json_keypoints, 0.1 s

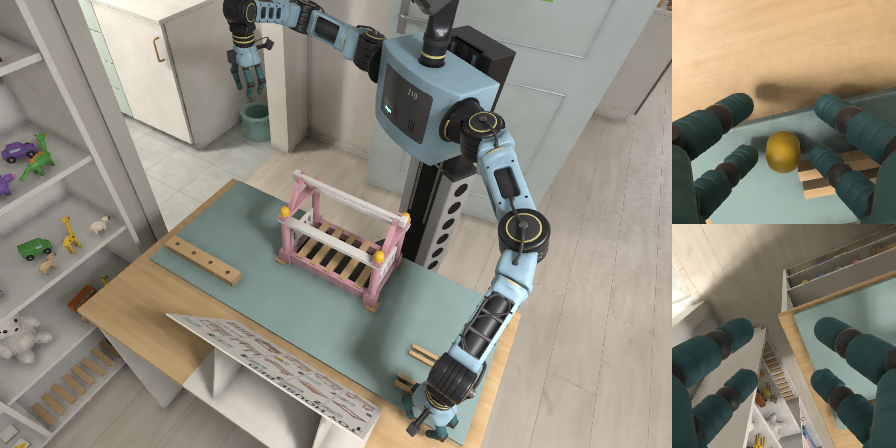R 422 -352 320, 0 0 -100, -15 99 0, 35, tips 19 -25 131, 19 26 131, -19 25 131, -19 -25 131. L 433 610 31, 0 0 -100, 25 -97 0, 35, tips 19 25 131, 19 -26 131, -19 -25 131, -19 25 131. Base. Camera 783 736 961, -37 -56 -74, -87 50 5
{"right": {"points": [422.2, -351.8, 439.9, 426.1, -379.3, 320.0, 417.9, -325.2, 319.8], "thumb": [18.6, -25.3, 130.8], "index": [18.6, 25.6, 131.3], "middle": [-18.6, 25.4, 130.7], "ring": [-18.6, -25.3, 131.4]}, "left": {"points": [432.9, 609.9, 150.6, 439.8, 583.2, 30.7, 425.9, 636.1, 30.6], "thumb": [18.5, 25.2, 130.8], "index": [18.6, -25.7, 131.4], "middle": [-18.6, -24.7, 130.8], "ring": [-18.6, 25.2, 131.3]}, "base": [0.0, 0.0, 0.000]}

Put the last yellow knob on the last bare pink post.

{"right": {"points": [421.9, -351.8, 440.0, 425.8, -379.3, 320.1, 417.6, -325.2, 319.9], "index": [18.6, 25.3, 131.3], "middle": [-18.6, 25.8, 131.5], "ring": [-18.6, -26.0, 130.8]}, "left": {"points": [432.6, 609.3, 145.5, 439.8, 582.9, 25.6, 425.9, 635.6, 25.5], "thumb": [18.5, 25.1, 130.9], "index": [18.6, -25.5, 131.4], "middle": [-18.6, -24.8, 130.7], "ring": [-18.6, 25.7, 130.8]}}
